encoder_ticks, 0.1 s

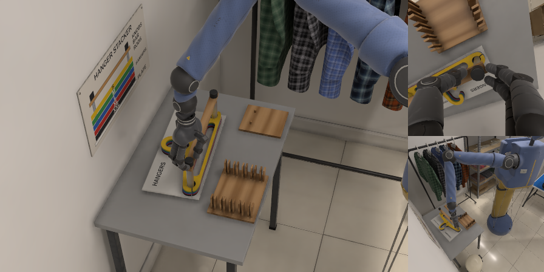R joints 19 104 -68 100 -41 5 89, 333 -858 949, -1 1 -100, 100 6 0, 38, tips 0 -30 177, 15 29 178, -15 30 178. Torso joints 925. Base. Camera 1211 302 2504, -45 -55 -71, -75 66 -3
2270,3226,1278,3187,1576,2107,3056,38,0,-30,177,15,29,178,-15,30,178,925,0,0,2048

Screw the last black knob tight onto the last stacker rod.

2237,3229,1301,3187,1587,2109,2782,38,0,-30,177,15,29,178,-15,30,178,925,0,0,2048
